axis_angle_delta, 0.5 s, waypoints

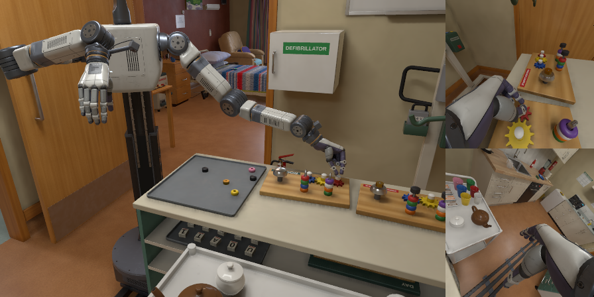R 625 21 387, 0 0 -100, 100 0 0, 96, tips 15 -12 123, 21 106 124, 4 106 125, -13 107 122, -28 104 102. L 489 804 76, 56 6 -82, 6 -100 -4, 0, tips 15 -36 125, 16 -56 126, 6 -43 74, -10 -40 66, -21 -39 60. Base. Camera 1531 250 640, -92 10 -39, 11 99 -2

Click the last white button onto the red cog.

left position: 0.0 0.0 -0.6; thumb: 0.2 -1.8 -0.6; index: 0.3 1.9 -0.6; middle: 0.0 0.0 -0.2; ring: 0.0 0.0 -0.2; little: 0.0 0.0 -0.2
base: 0.0 0.0 0.0
